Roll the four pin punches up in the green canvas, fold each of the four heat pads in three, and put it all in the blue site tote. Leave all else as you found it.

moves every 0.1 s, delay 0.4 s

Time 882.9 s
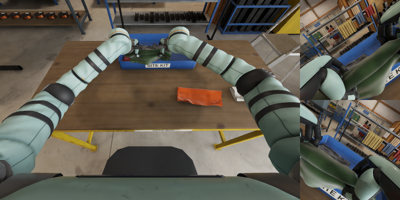C559 R512599383473595516501484599000t514532590i515548591m505538553e580567304 L486599383527595518501518402003t512473592i515452591m506462550e422579301 E500555

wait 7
B500499500
B501497500
B501496500
L502497499 B502496500
B502494500
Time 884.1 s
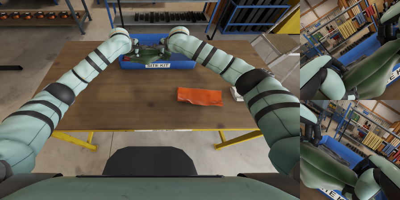C559 R512599384473595516502484599000t514532590i515548591m505538553e580567304 L486599384527595518502518402003t512473592i515452591m506462550e422579301 E500555

L500495499 B503493500
B503492500
B503492500
B503491501
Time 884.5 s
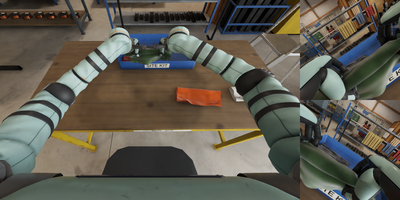C559 R512599384473595516502484599000t514532590i515548591m505538553e580567305 L486599384527595518502518402003t512473592i515452591m506462550e422579302 E500555

B504491501
B504491500
B504490500
B504490500
